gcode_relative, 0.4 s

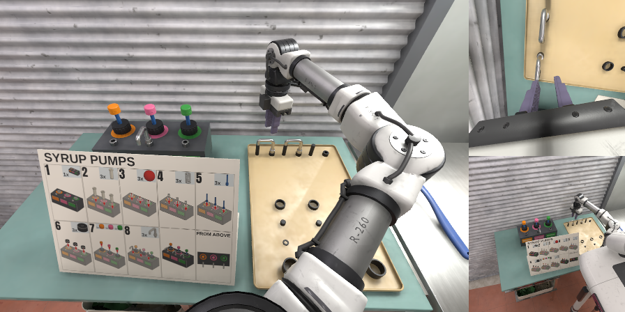R 828 -105 150, 0 1 -100, -93 -38 0, 28. Base. Camera 252 2 566, 72 2 -69, 2 -100 0

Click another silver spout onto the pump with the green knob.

G91 G1 X16.5 Y-83.0 Z-31.4 A-0.4 B-0.1 C-15.2 S27.9
